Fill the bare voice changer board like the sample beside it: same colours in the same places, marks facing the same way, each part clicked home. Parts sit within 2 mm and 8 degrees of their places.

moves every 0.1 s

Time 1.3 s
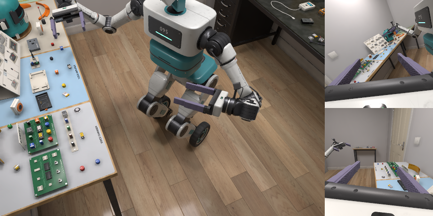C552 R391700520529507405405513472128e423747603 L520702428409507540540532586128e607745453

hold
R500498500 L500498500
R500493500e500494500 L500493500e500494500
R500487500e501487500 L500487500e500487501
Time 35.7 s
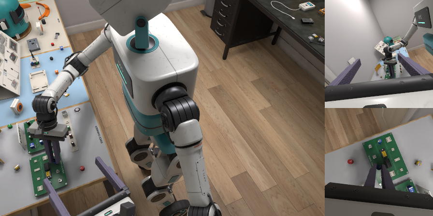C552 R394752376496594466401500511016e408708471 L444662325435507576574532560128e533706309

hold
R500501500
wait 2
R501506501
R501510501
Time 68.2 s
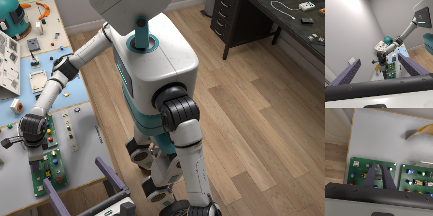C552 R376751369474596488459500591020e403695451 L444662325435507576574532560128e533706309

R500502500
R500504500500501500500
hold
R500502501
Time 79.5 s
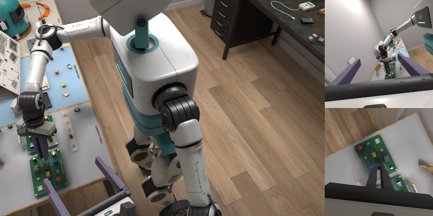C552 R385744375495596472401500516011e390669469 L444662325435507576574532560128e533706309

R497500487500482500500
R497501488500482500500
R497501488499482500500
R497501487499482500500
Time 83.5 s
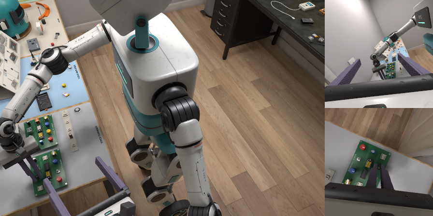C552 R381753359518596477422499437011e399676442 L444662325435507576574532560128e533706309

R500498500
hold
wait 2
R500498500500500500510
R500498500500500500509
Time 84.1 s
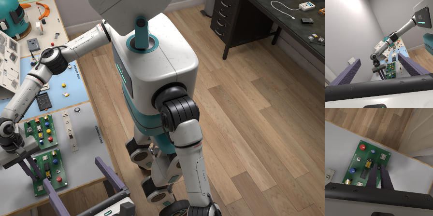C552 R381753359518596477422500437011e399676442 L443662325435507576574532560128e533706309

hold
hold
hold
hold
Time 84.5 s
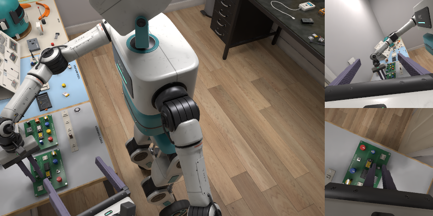C552 R381753359518596477422499437020e399675442 L444662325435507576574532560128e533706309

R500494502501501501512
R500480504500503500500
R498475510500508500500
R496482519500513500500
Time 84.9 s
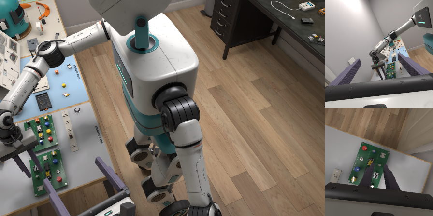C552 R381745362515596476417499445032e396672447 L444662325435507576574532560128e533706309

R496491525500517499500
R495495527500518499500
R496498527500518499500
R496500527499519500500
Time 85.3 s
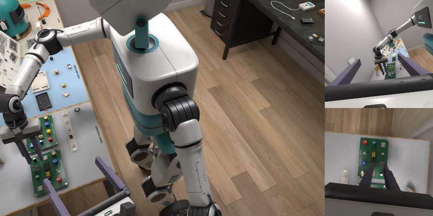C552 R379743374508596472405499470032e391670464 L444662325435507576574532560128e533706309

R496500527500519500500
R496500527500518499500
R495500526500518499500
R495501527500518499500
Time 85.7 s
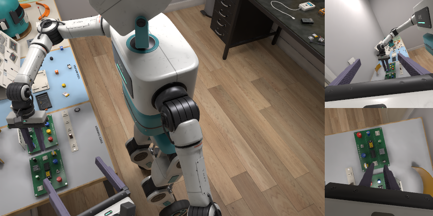C552 R377743386500595470400499498032e389669478 L444662325435507576574532560128e533706309

R496500527500518500500
R496500527500518500500
R496500527500519500500
R496501527500519499500
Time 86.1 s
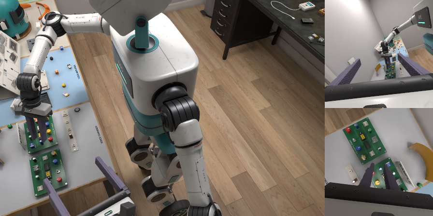C552 R376743398491595471404499526032e391668490 L444662325435507576574532560128e533706309

R497501527500518499500
R497500527500518500500
R497500527500518500500e505495520
R497500527500518500500
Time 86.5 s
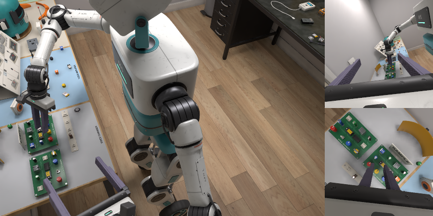C552 R374743410484595473415500552032e393667501 L444662325435507576574532560128e533706309

R497500527500519500500
R499501528500519500500
R499500527500518500500
R498500527500518500500
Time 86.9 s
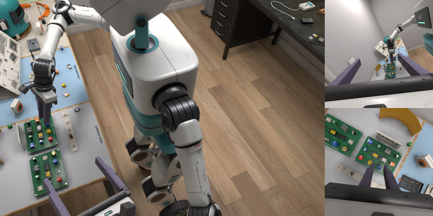C552 R374743422477595479433500574032e397667510 L444662325435507576574532560128e533706309

R498500527500518500500
R499500527500518500500
R499500527500518500500
R500500528501519500500
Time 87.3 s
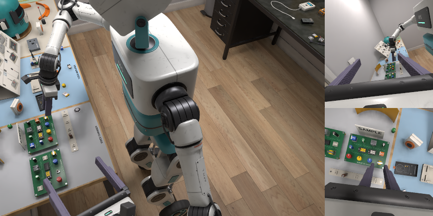C552 R374743435471595486456500590032e401667517 L444662325435507576574532560128e533706309

R500500527501519501500
R500501527500518501500
R500501528500518500500
R500500527500518500500
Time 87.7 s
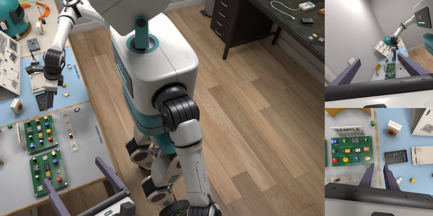C552 R374743447468595495484500599032e405667523 L444662325435507576574532560128e533706309

R501500527500518500500e508494511
R501500527500518500500
R501500527501518500500
R501500528501518500500
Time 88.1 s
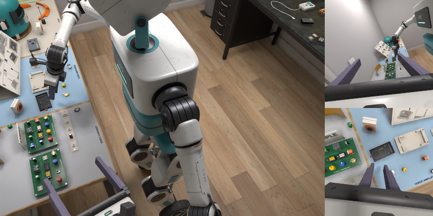C552 R375743459467594504512500599032e409665528 L444662325435507576574532560128e533706309

R501500527500519501500
R501500527500519501500
R501500527500518500500
R501501527501518500500
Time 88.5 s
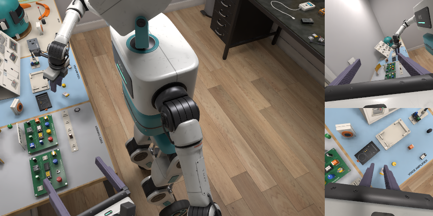C552 R375743471469594513539500592032e414664533 L444662325435507576574532560128e533706309

R501502527501518500500
R501503527500518500500
R502506526500518500500
R501511525501518500500
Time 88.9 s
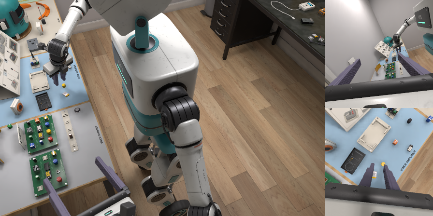C552 R376745483474594521563500577032e418663537 L444662325435507576574532560128e533706309

R500515520501516500500
R501518513500511500500
R501515506500506501500
R501508502
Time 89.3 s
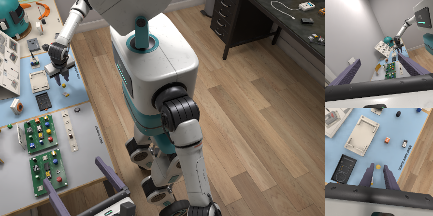C552 R376752488477594525574500567032e419664537 L444662325435507576574532560128e533706309

R500502500500501500500
R500500500
hold
R499504500500501500500
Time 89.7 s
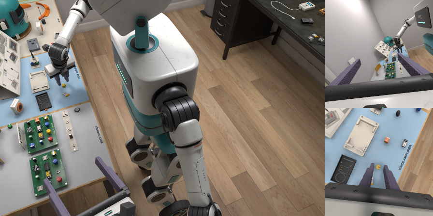C552 R376752488477594526575500566032e418665537 L444662325435507576574532560128e533706309

R499511500500503500500
R500515500
R500513500500501500500
R499509500
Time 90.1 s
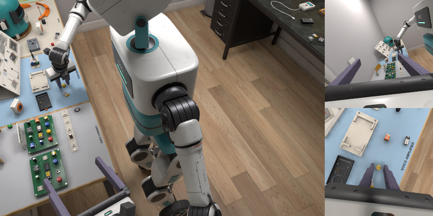C552 R376758488478594526577500564032e417667535 L444662325435507576574532560128e533706309

R500504499
hold
hold
R500500500500500500468
hold
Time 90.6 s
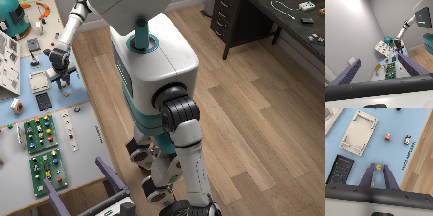C552 R376758488478594526577500564032e417667535 L444662325435507576574532560128e533706309

hold
hold
hold
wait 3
R500487499
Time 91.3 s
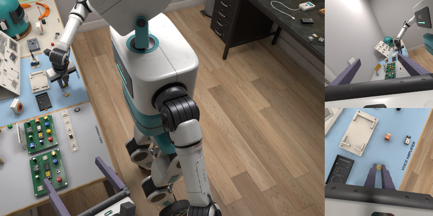C552 R376758488478594526577500564017e417667535 L444662325435507576574532560128e533706309

R500474498500499500500
R499471493500493500500
R499475487500486500500
R499481481501483500500
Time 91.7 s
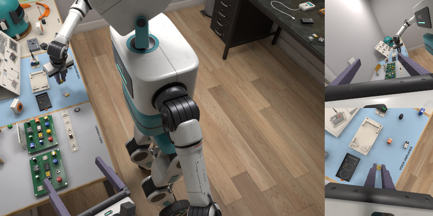C552 R376747485475594523569500572017e418664537 L444662325435507576574532560128e533706309

R498486476500482500500e492496493
R498491473500481500500
R498495472500482500500
R498498471500482500500
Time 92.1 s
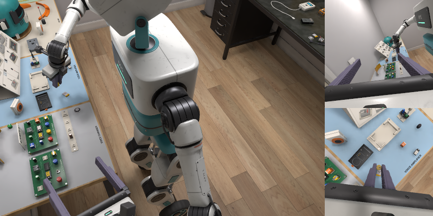C552 R375742473469594516546500589017e414664533 L444662325435507576574532560128e533706309

R498500471499482500500
R498500471499482500500
R498500471500482500500
R498500471500482500500
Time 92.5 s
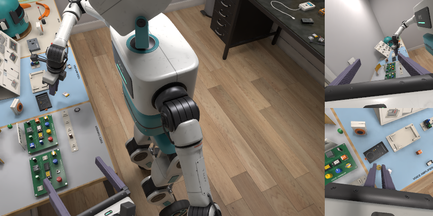C552 R374742460466594507520500598017e409665528 L444662325435507576574532560128e533706309

R498500472500482500500
R498500472500482500500
R499500471499482500500
R499500471499482500500
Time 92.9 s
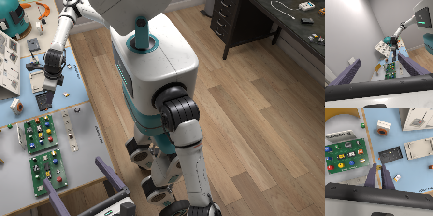C552 R373742447466594497492500600017e405667523 L444662325435507576574532560128e533706309

R500500471499482500500e491498487
R501500471500482500500
R502500472500482500500
R502500472500482500500
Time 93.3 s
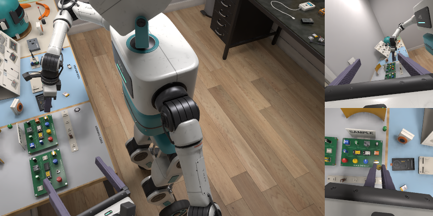C552 R373742435468594488465500594017e401667516 L444662325435507576574532560128e533706309

R502499472499482500500
R503500471499482500500
R504500471500482500500
R505500472500482500500
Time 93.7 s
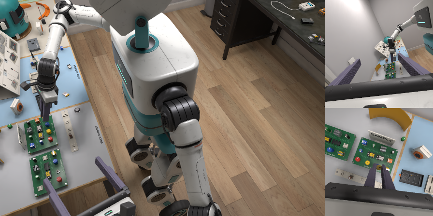C552 R374742422473594480440500580017e397668510 L444662325435507576574532560128e533706309

R506500472499482500500
R507500473500482500500
R508499472500482500500
R509500472500482500500e493497481
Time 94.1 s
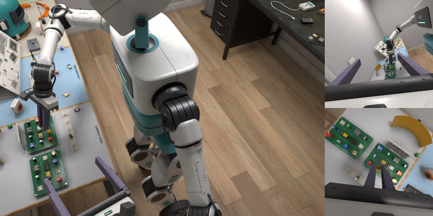C552 R377742409479594473420500560017e394668502 L444662325435507576574532560128e533706309

R510500473499482500500
R511500474499482500500
R512500474500482500500
R513500475500482500500
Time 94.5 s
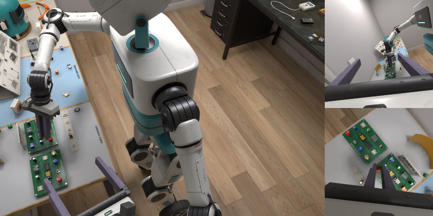C552 R381742397488594468407500536017e391668493 L444662325435507576574532560128e533706309

R513499475500482500500
R514500475500482500500
R514500475499482500500
R514500475499482500500
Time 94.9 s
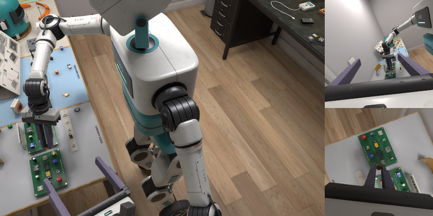C552 R387742386497594466400500508017e390669484 L444662325435507576574532560128e533706309

R514500475500482500500
R515501475500482500500
R515502476500482500500
R514504476500482500500
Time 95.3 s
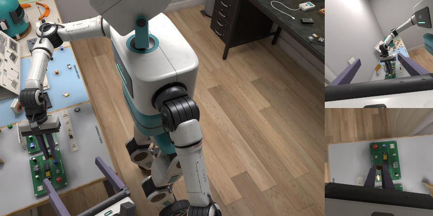C552 R394743375507594467402500480017e390670472 L444662325435507576574532560128e533706309

R513507477499483500500
R510513483499487501500
R506515489500492501500
R503510495500496500500
